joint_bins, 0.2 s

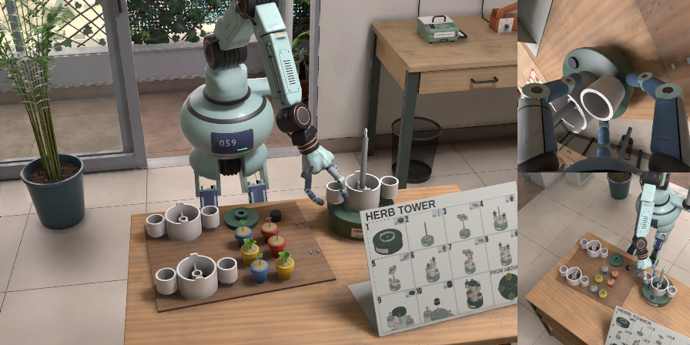R joints -15 37 105 65 20 106, 520 238 118, 25 43 -87, -82 -38 -43, 74, tips 0 -44 146, 39 23 146, -39 23 146. Torso joints 284. Base. Camera 2030 -200 1142, -85 12 -52, 16 99 -2

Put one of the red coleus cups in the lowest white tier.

128 127 128 126 128 130 131 128 129 129 128 127 129 128 128 128 128 128 128 128
